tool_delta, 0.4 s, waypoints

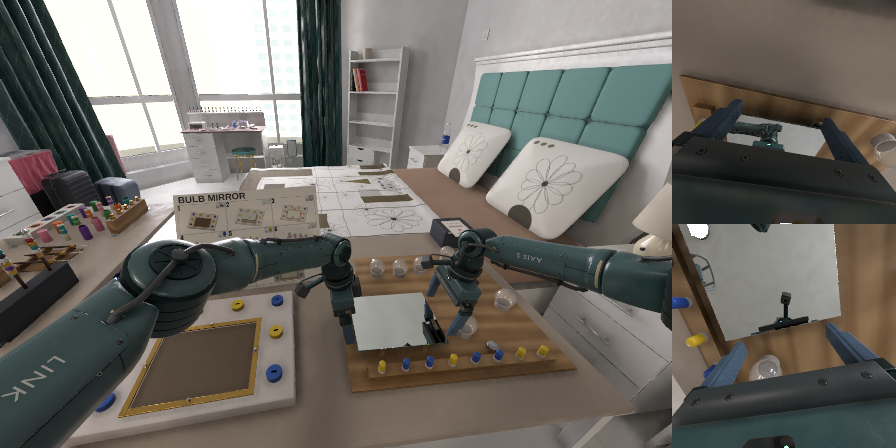R 267 505 457, -18 98 1, -9 -3 100, 110. L 26 506 434, 15 99 2, -9 -1 100, 110. Base. Head -6 29. Camera 1354, 0 49 87, 100 0 0

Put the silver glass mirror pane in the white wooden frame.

R502498513501500500500 L496499511500500500500 B499500500
